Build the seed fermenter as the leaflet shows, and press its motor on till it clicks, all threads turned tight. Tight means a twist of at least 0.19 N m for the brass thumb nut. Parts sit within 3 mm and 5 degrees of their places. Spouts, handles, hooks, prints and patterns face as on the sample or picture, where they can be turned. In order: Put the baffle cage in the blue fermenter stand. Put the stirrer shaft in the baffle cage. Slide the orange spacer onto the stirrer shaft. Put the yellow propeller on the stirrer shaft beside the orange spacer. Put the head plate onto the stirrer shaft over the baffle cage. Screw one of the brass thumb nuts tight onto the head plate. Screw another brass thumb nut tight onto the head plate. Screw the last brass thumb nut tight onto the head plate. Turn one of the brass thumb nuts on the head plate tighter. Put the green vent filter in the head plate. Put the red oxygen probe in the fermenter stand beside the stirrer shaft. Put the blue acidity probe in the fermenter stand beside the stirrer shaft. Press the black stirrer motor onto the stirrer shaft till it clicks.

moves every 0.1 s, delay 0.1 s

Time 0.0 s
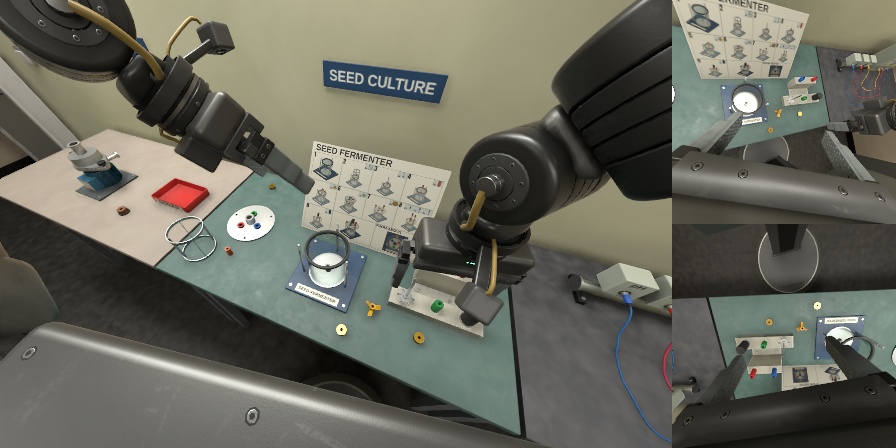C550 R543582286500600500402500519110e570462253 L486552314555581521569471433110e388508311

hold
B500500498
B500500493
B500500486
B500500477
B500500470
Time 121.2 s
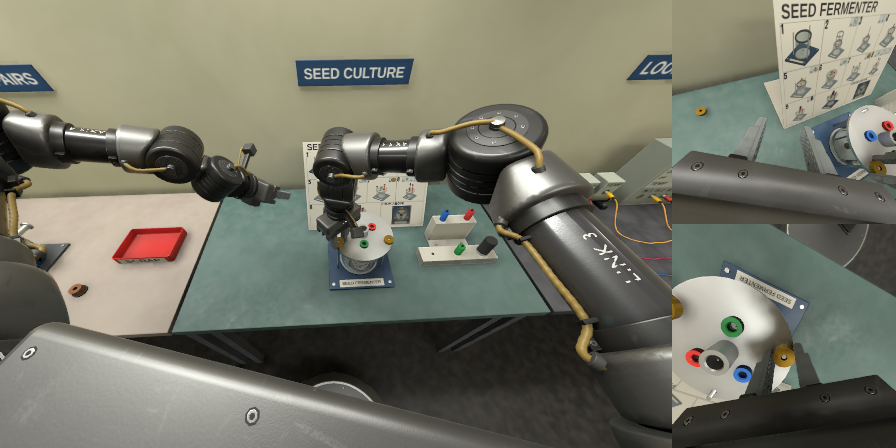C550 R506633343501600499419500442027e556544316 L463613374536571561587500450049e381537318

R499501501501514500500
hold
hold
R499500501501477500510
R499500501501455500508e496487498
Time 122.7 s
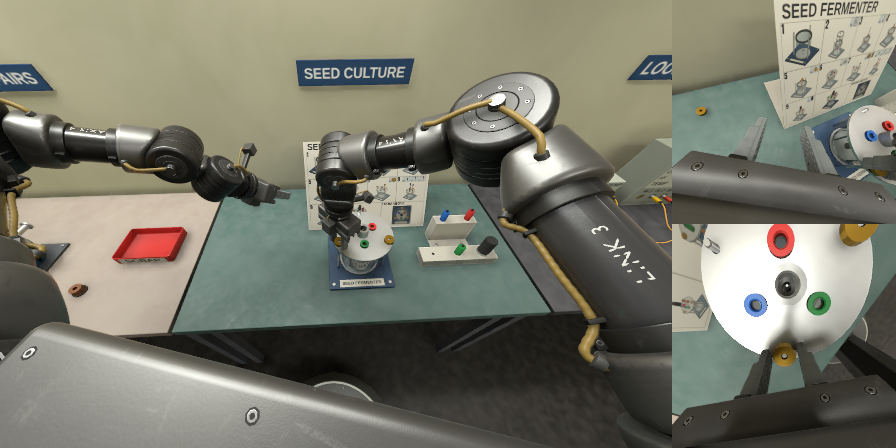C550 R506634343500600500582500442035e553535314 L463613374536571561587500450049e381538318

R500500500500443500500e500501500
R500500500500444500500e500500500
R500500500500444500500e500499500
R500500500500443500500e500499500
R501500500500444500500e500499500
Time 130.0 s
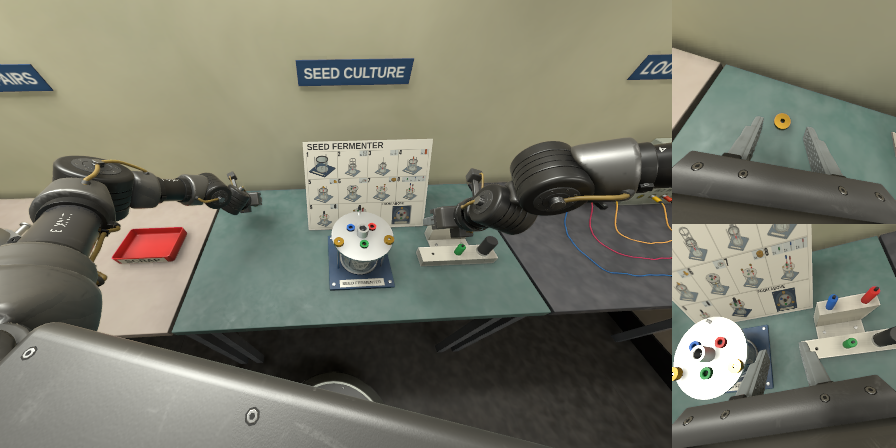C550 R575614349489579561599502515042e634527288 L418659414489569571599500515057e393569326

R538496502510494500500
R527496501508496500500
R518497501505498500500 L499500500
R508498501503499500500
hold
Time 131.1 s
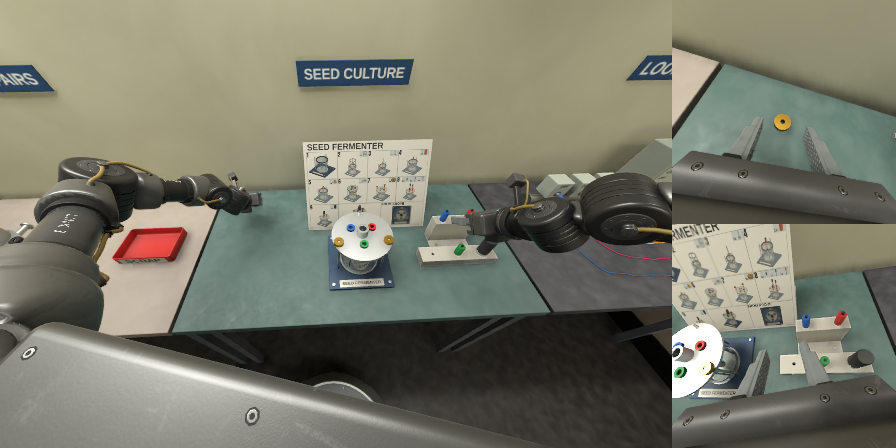C550 R588613350484570569598500522042e649537272 L418661415489569571599500515052e395571327

L499516511
L499514510
L499511508
L499509506
L499506503
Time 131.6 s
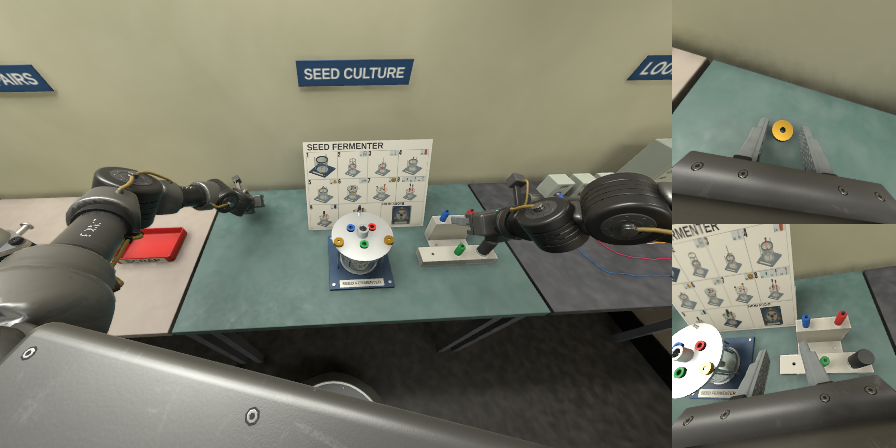C550 R588613350484570569598500522042e649537272 L417668420490569571599500514043e402577329

hold
hold
L500499499500500500460
L500499500500500500460
L500500500500500500460
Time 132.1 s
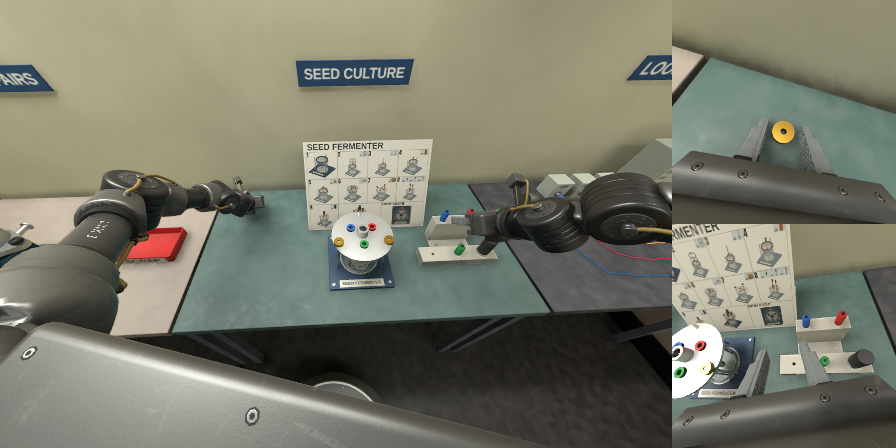C550 R588613350484570569598500522042e649537272 L417670421490569571599500514030e403579329

L500500500500500500470
hold
L500495500
L501489499
L509482497500502500500e493482501
L518479492500505500500
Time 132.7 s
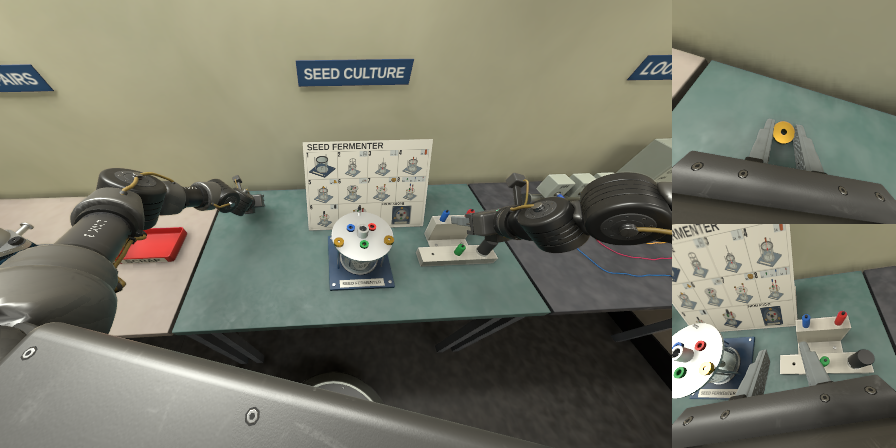C550 R588613350484570569598500522042e649537272 L417668421490569571599500514027e402577329

L530476487500507500500
L539474482500508500500
L544475480499508500500
L546476479500509500500
L547478480500509500500e505484505
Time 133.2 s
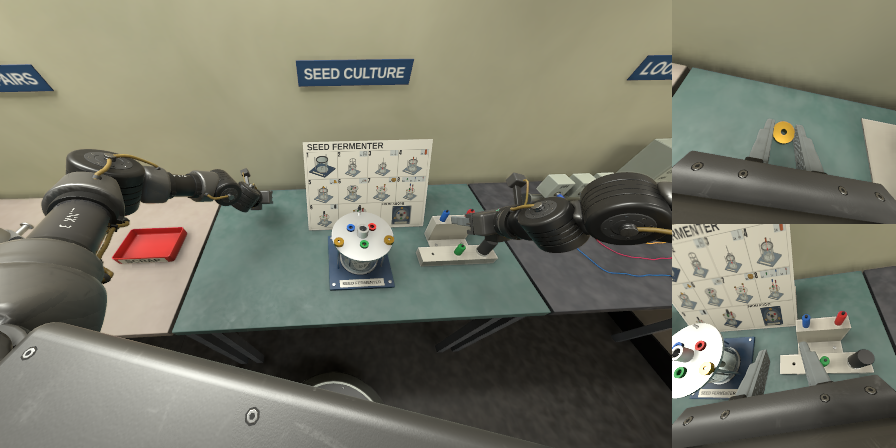C550 R588613350484570569598500522042e649537272 L433656414498569572600500502027e398567329

L547479480500508500500e509484507
L547479479500508500500
L547480478500508500500
L548479478499509500500
L547480479499508500500
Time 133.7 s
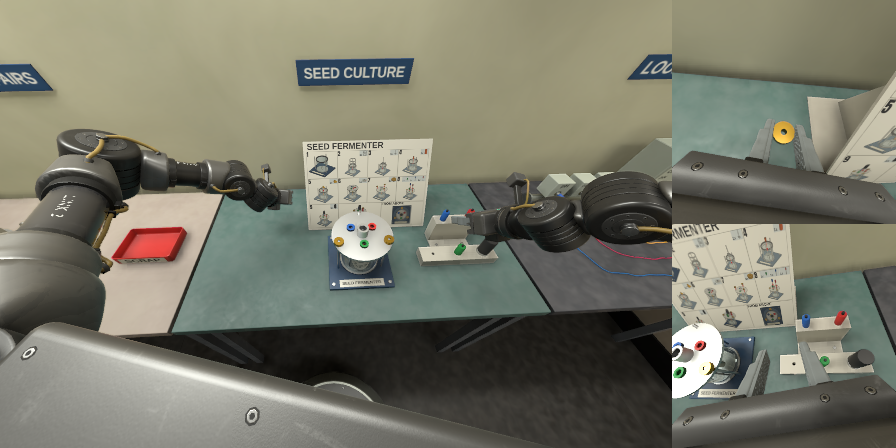C550 R588612350484570569598500522042e649537272 L458644403509569572599501487027e402559332

L547480479500508500500e521487510
L548481478500508500500
L548481478500509500500
L548481478500509500500
L548482478500509500500
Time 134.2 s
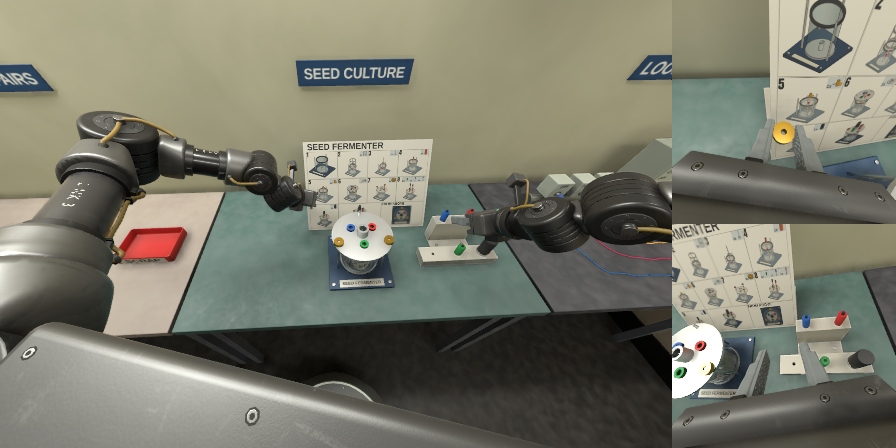C550 R588613350484570569598500522042e649537272 L482634392519570569596501472027e412554337

L548482478500508500500e533489508
L549483477500509500500e535488508
L549483477500509500500e535488504
L547487477499509500500e534492504
L544488480499508500500e532492501
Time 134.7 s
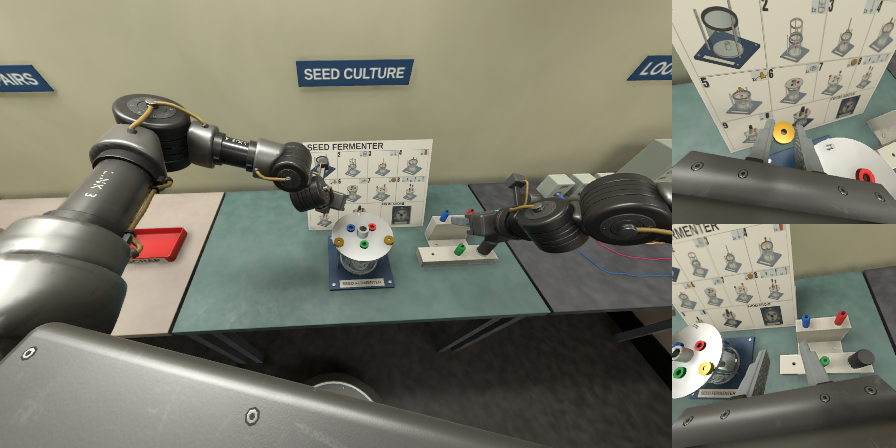C550 R588613350484570569598500522042e649537272 L507625381530569565590501457027e429549341

L535496483500508499500e524497502
L524502488500506499500e515502501
L512508494500504500500
L503510498
L499508500
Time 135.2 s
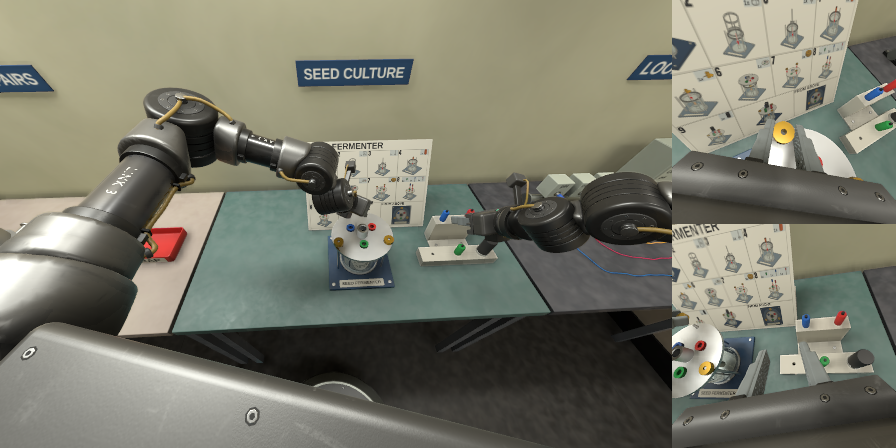C550 R588613350484570569598500522042e649537272 L523624374538570561585500447027e440548342

hold
L500500500
hold
hold
L500503500
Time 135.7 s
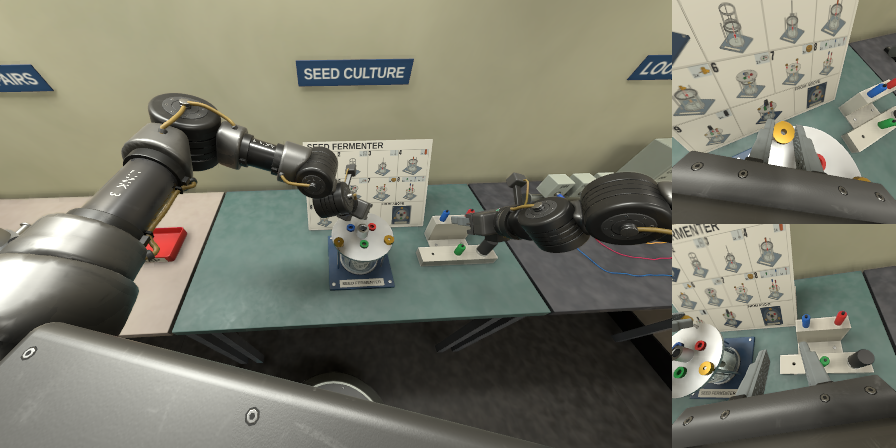C550 R588613350484570569598500522042e649537272 L523626374538570561585500447027e440550342

L500506500501500499500
R500500500 L500508500
L500507500
L500507500
L500506499500500500510
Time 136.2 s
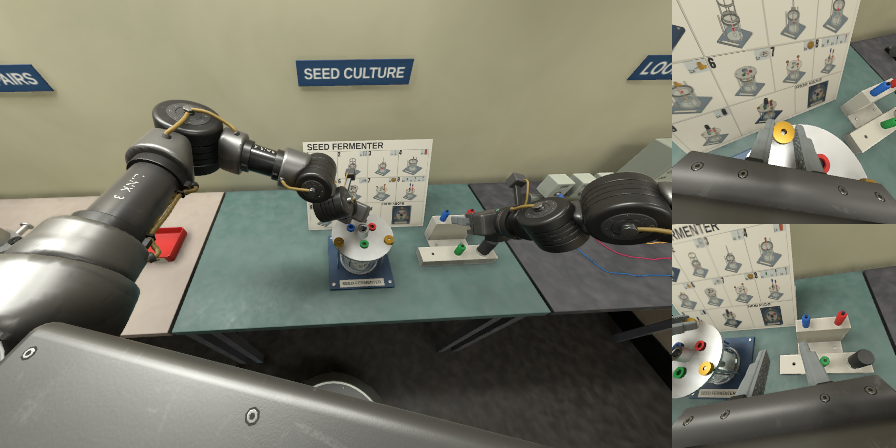C550 R588613350484570569598500522042e649537272 L523629374538569561585500447027e440552342

hold
L500501500
hold
L500500500499500501500
L500500500497500502500
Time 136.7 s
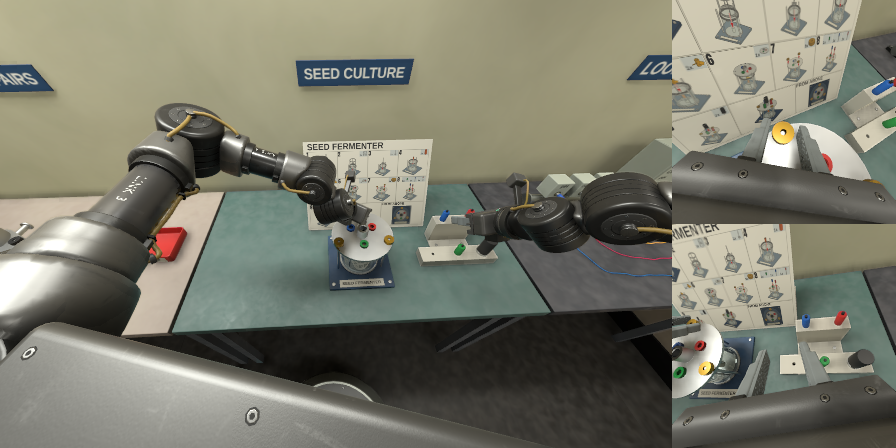C550 R588613350484570569598500522042e649537272 L523631374538569561585500447037e440554342

L500500500494500504500
L500501499489500507500
L500500499486500509500
L499500499484499510500
L499501499484499510500
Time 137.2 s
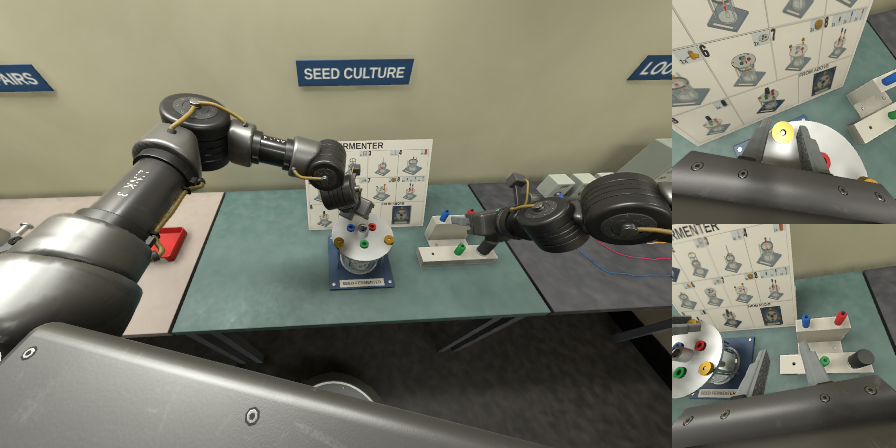C550 R588613350484570569598500522042e649537272 L523631374530582548585500447037e444550342

L499501499484500510500
L499501499484500510500
L499501499485500510500
L500501498485500510500
L499501498484500510500
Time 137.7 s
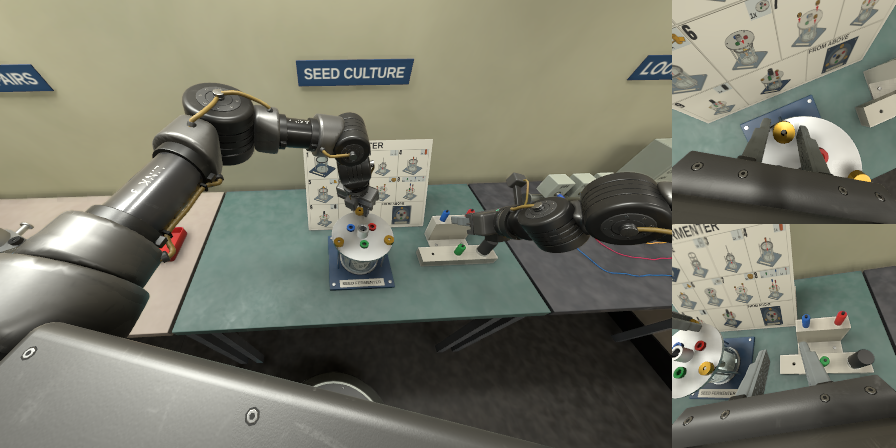C550 R588613350484570569598500522042e649537272 L523632373513597520585500447037e460545340

L499501498485500510500
L499502499488500508500
L500501499491500506500e535499487
L500500500495500503500
hold
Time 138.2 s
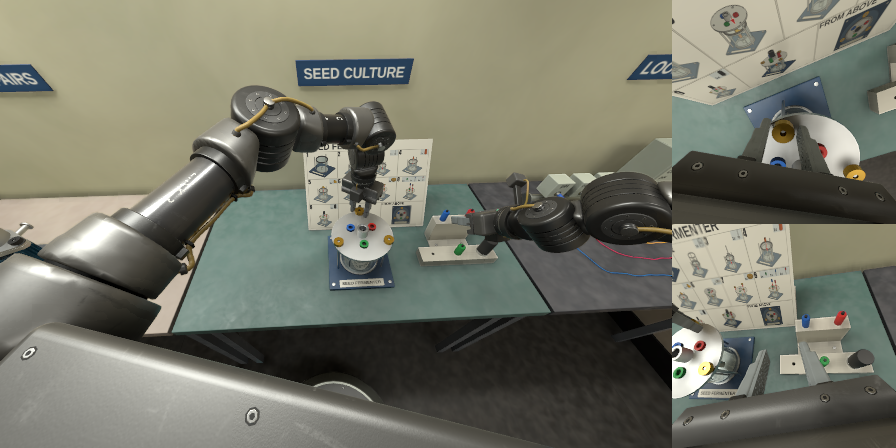C550 R588613350484570569598500522042e649537272 L523632373500600500585500447037e477545335

hold
hold
hold
hold
L500499499500479500497
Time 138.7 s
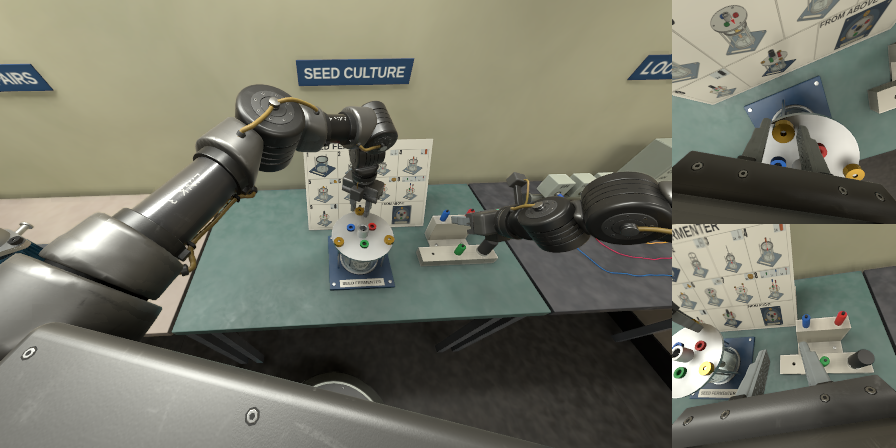C550 R588612350484570569598500522042e649537272 L523632373501600500585500447037e477545335

L500499499500458500500e500502500
L499500500500447500500e501500499
L499500500500448500500e501498499
L500500500500448500500e500499500
L500500500500448500500e499500501
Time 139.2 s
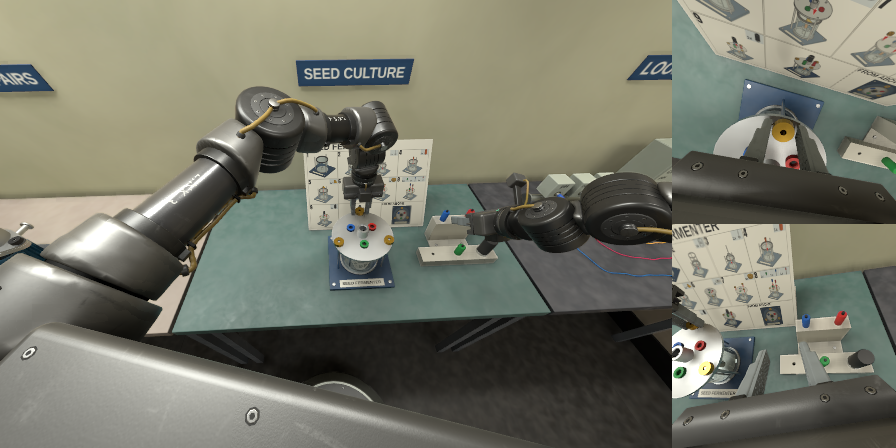C550 R588613350484570569598500522042e649537272 L523632373500600500598500520034e477546335

L500501500500447500500e500502501
L500499500500447500500e499499501
L500500500500447500500e501499500
L500500500500447500500e501501500
L500499500500447500500e500501501
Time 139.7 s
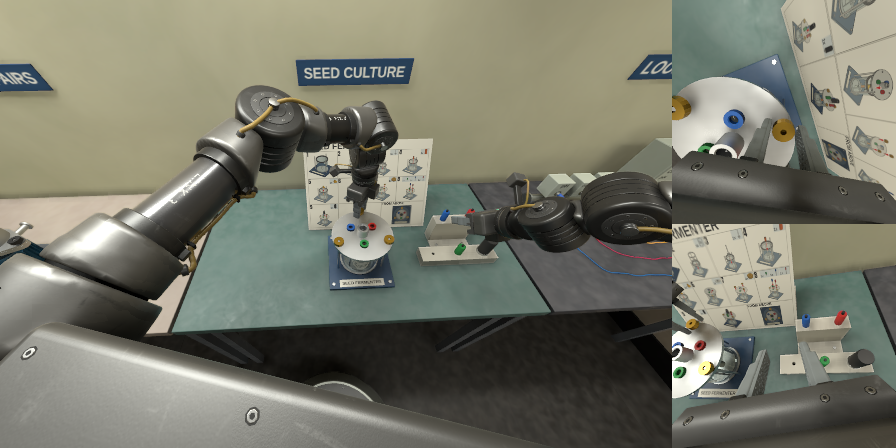C550 R588613350484570569598500522042e649537272 L523632373500600501541499591034e477546335

L499500499499447500500e499500501
L499500500499448499500e498500501
L500500500500448500500e500501501
L500500500500447500500e500498500
L500500499500447500500e501499499
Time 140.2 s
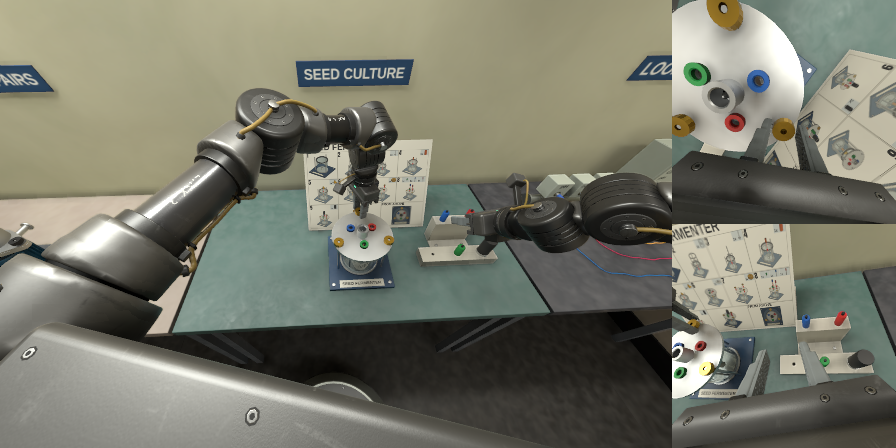C550 R588613350484570569598500522042e649537272 L523633373500600500450500587034e477546335

L500499500500447500500
L500500500500455500489e500501501
L499501500500490500500
L500499500500529500500e500487499
L501499499500552500500
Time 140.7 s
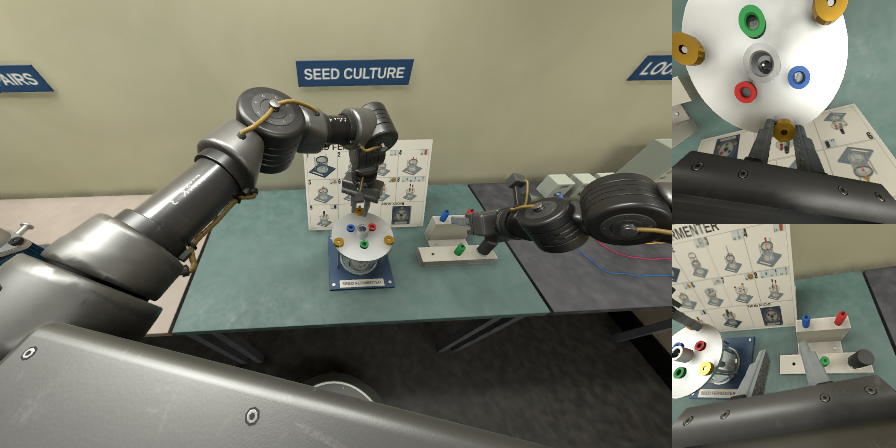C550 R588613350484570569598500522042e649537272 L523633373500600501412500548028e477546335

L501499499500556500500
L500499500500556500500
L500499500500556500500
L500499500500556500500e501495499
L500499500500556500500e500499500
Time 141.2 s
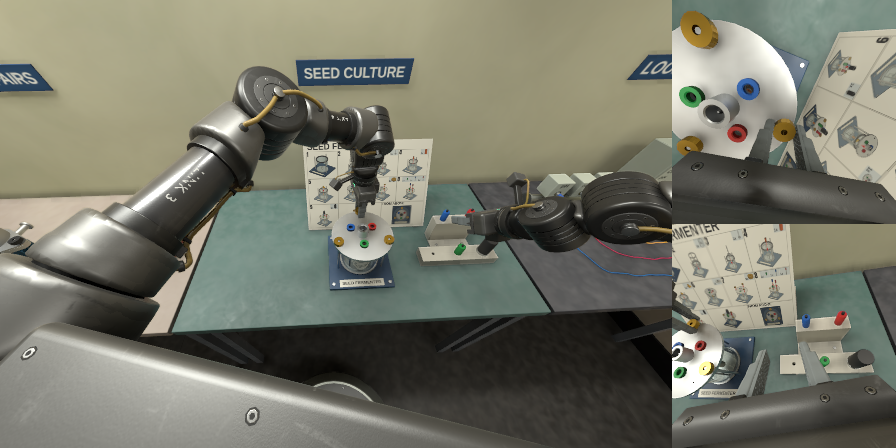C550 R588612350484570569598500522042e649537272 L523632373500600500492500600027e478539334

L500499500500555500500e501502500
L500499500500556500500e500500500
L500499501500555500500e500501500
L500499501501556500500e500500500
L500499501501556500500e500500500
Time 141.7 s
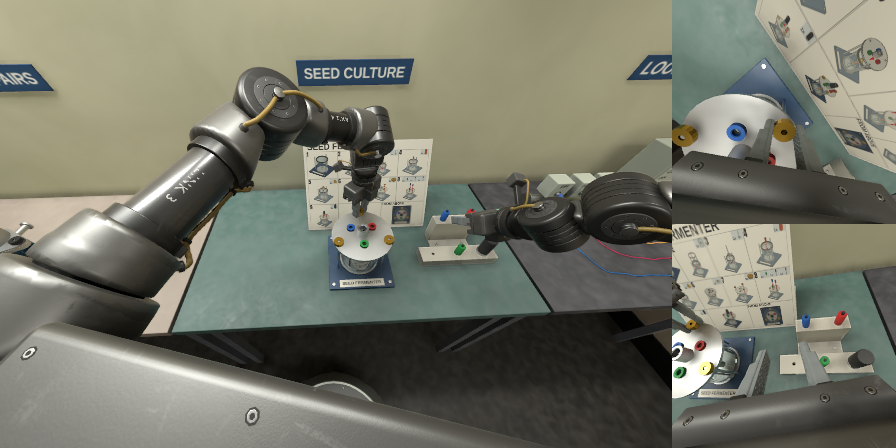C550 R588612350484570569598500522042e649537272 L523632372500600500579500561027e478539334

L500499501501556500500e500499500
L501499501501555500500e500500500
L501499501501555500500e500500500
L501499501501556500500e500499500
L501500501501556500500e500499500
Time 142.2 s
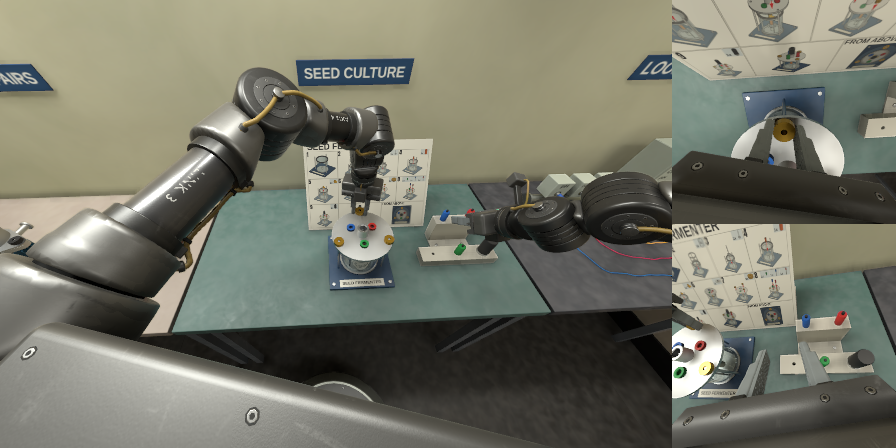C550 R588612350484570569598500522042e649537272 L523632372500600500594500467027e478540334

L501500501501555500500e500500500
L501500501501556500500e500500500
L502499501501556500500e500500500
L502499501501556500500e500499500
L502499501501556500500e500500500
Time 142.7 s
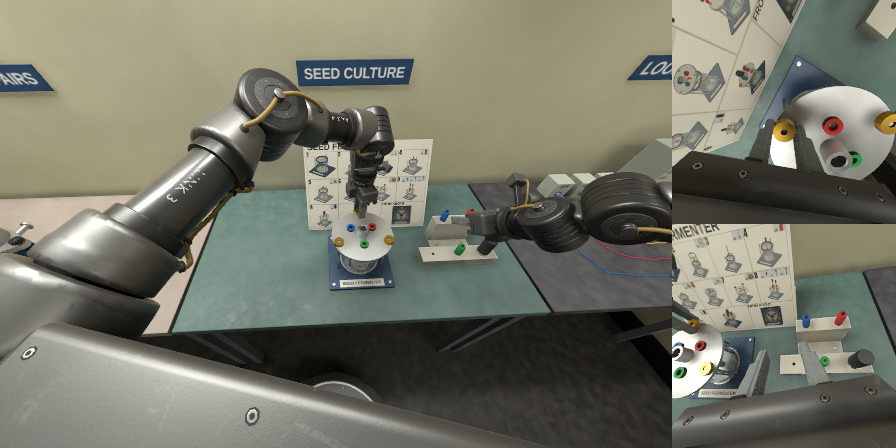C550 R588613350484570569598500522042e649537272 L522633372500600500523500403027e478540334

L502499500501555500500
L502499500500555499500e501496499
L502500500500552499500
L502499500500534499500
L502499500500513500500
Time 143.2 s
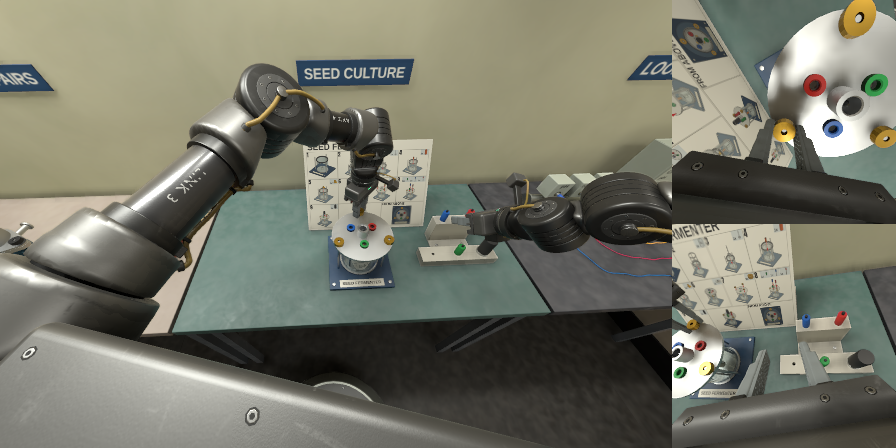C550 R588613350484570569598500522042e649537272 L523633373500600500434500424027e479538334

hold
hold
L502499500501477499510
L502499500501454499507
L502499500500442499500
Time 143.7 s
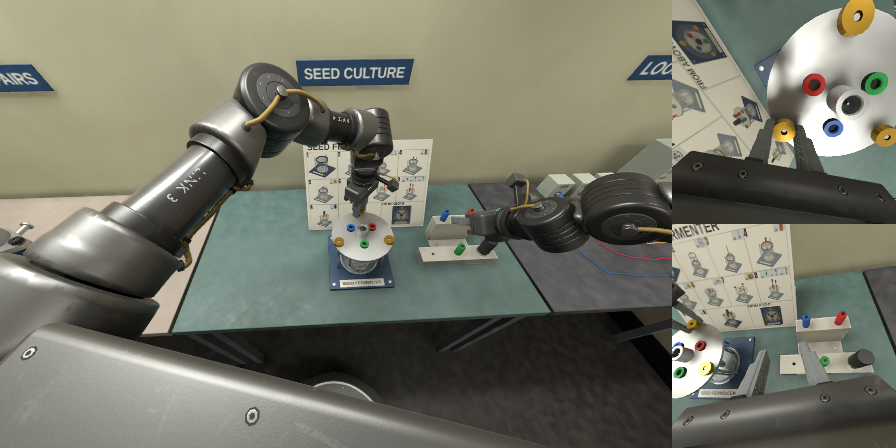C550 R588613350484570569598500522042e649537272 L523633373500600501455500411033e478539334

L501500500500440500500
L499500500500440500500
L499501499500442500500
L499500500500442499500
L500500500500442500500e499504502
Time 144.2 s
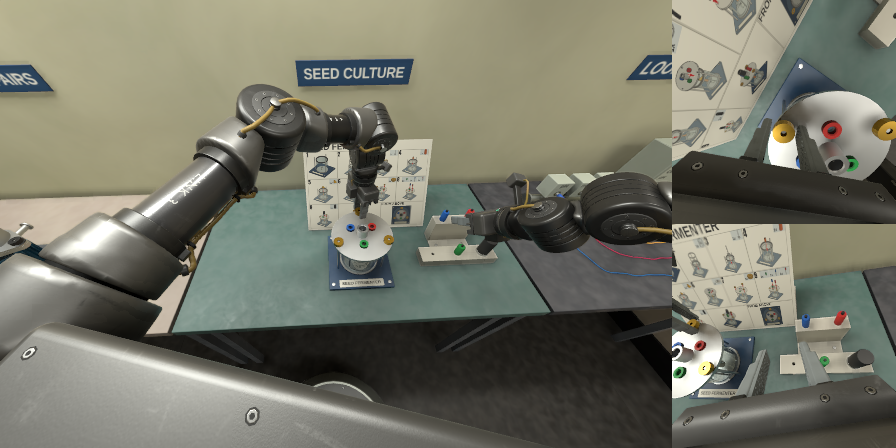C550 R588613350484570569598500522042e649537272 L523633373500600500547500412034e477545335

L500500500500442500500e500497500
L501500499500442500500
L500500499500441500500e500500500
L499500500500441500500e499498501
L499500500500441500500e499498501
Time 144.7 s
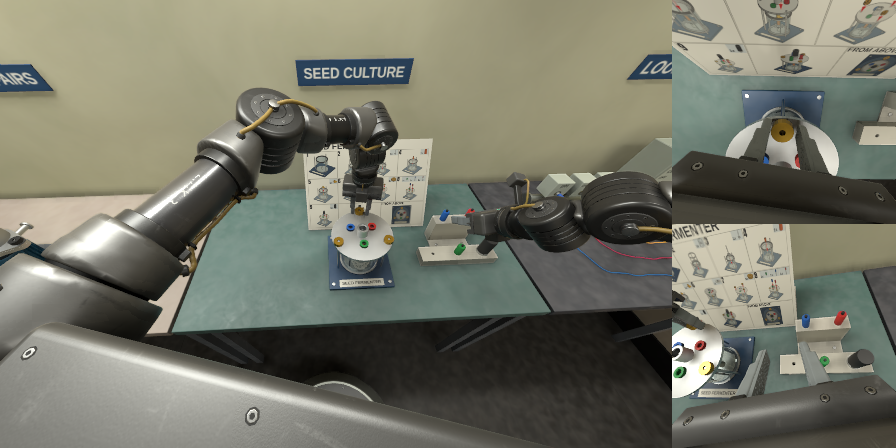C550 R588613350484570569598500522042e649537272 L523633373500600501600500496034e477546335

L499500500500442500500e499501501
L500499500500442500500e501501500
L500499500500442500500e501500500
L500500500499441499500e500499500
L500500500500442499500e499499500
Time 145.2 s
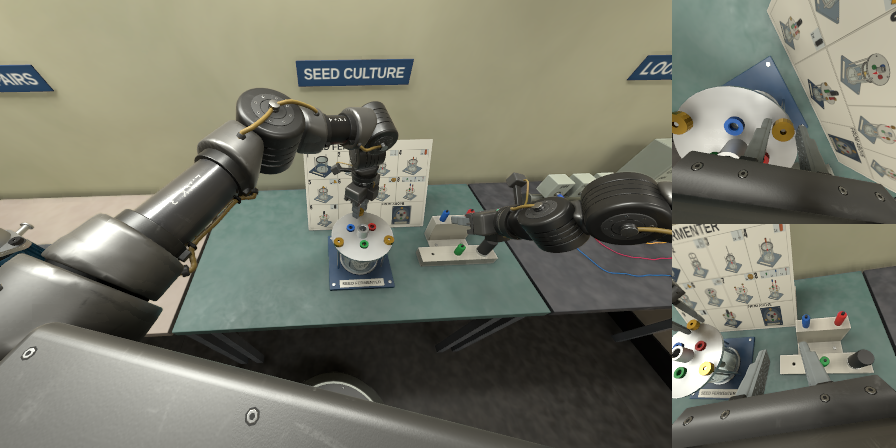C550 R588613350484570569598500522042e649537272 L523633373500600501554499584034e477546335

L499500500500442500500e499500501
L500501499500450500489e501500499
L500499500500488500500
L500500500500531500500
L500499500500554500500
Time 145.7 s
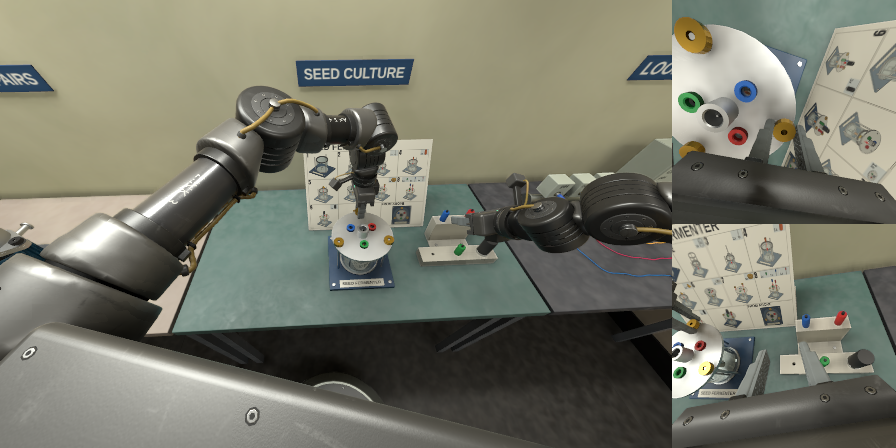C550 R588613350484570569598500522042e649537272 L523633373500600501494499600027e477546335

L500499500500559500500e503484497
L500499500500559500496
L500499501500559500500e502492498
L500499501500559500500e500501500
L500499501500559500500
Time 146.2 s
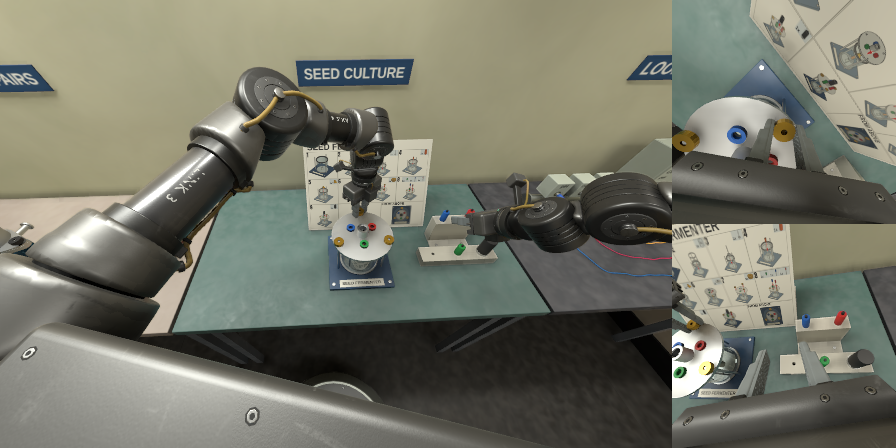C550 R588613350484570569598500522042e649537272 L523633372501600500583500555027e478539334

L500499501501558500500e500500500
L501499501501558500500
L501499501501559500500e500500500
L501499501501558500500e501502500
L501499501501558500500e499503501
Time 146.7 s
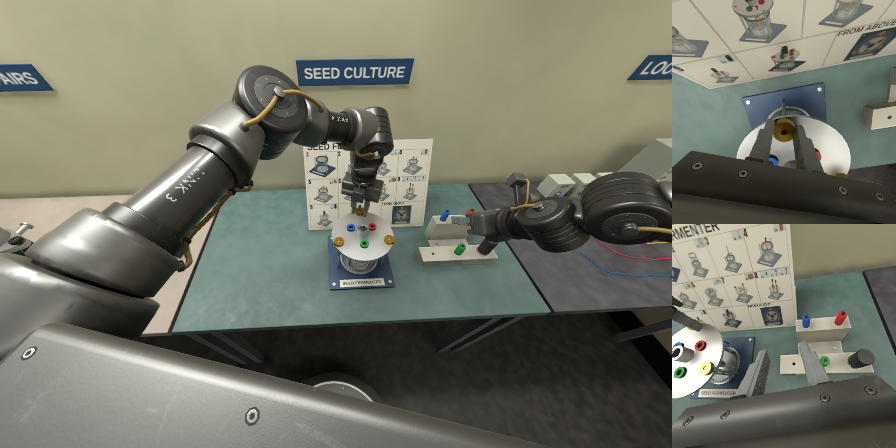C550 R588612350484570569598500522042e649537272 L523633372500600500585500447027e478540334

L501499501501558500500
L502499501501558500500e502499499
L502499501501559500500e501503500
L502499501501559499500
L502499500501559499500e499497500
